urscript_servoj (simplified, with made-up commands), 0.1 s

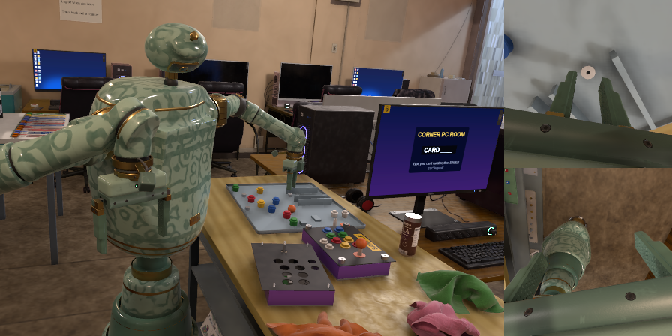R joints -41 77 69 131 157 -146 114, 274 -436 1111, 0 1 -100, -40 -92 -1, 110. L joints 97 106 -117 83 114 -76 -9, 223 680 896, 0 0 -100, 11 99 0, 29. Torso joints 363. Base. Camera 742 -1028 1463, -37 89 -27, 91 40 7
right: servoj([-0.7115, 1.3466, 1.2097, 2.2893, 2.7393, -2.5480, 1.9838])
right: rq_move(0)
left: servoj([1.7002, 1.8503, -2.0495, 1.4463, 1.9952, -1.3195, -0.1528])
left: rq_move(188)
set_torso([0.363])
set_base([0.000, 0.000, 0.0000])

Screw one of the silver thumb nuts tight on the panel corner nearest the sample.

left: servoj([1.6916, 1.8188, -2.1148, 1.4170, 1.9968, -1.2332, -0.1919])
set_base([0.000, 0.000, -0.0001])
